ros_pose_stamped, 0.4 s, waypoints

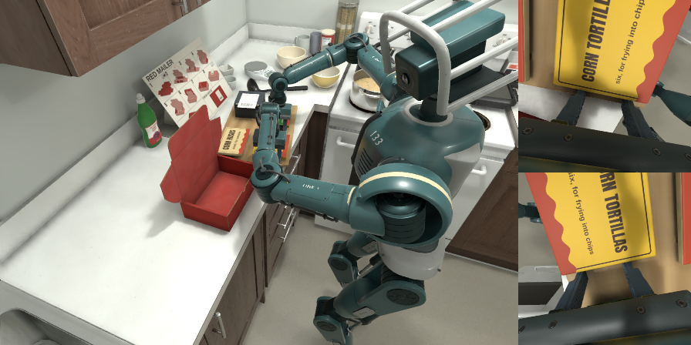R 485 -287 36, -1 11 -99, 98 20 1, 55. L 454 -134 30, 3 -8 -100, -98 -20 -1, 55. Base. Camera 148 690 788, 29 -67 -69, -93 -37 -3
right_pose: {position: {x: 0.4847, y: -0.2874, z: 0.0357}, orientation: {x: -0.633, y: -0.772, z: -0.038, w: 0.037}}
right_gripper: {position: 0.0549}
left_pose: {position: {x: 0.4545, y: -0.1339, z: 0.0303}, orientation: {x: 0.773, y: -0.633, z: 0.035, w: 0.023}}
left_gripper: {position: 0.0549}
base: {forward: 0.0000, left: 0.0000, turn_left: 0.000}

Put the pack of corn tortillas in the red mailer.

right_pose: {position: {x: 0.4838, y: -0.2765, z: 0.0791}, orientation: {x: -0.631, y: -0.774, z: -0.041, w: 0.042}}
left_pose: {position: {x: 0.4553, y: -0.1325, z: 0.0755}, orientation: {x: 0.772, y: -0.634, z: 0.041, w: 0.027}}
base: {forward: 0.0001, left: 0.0000, turn_left: 0.000}
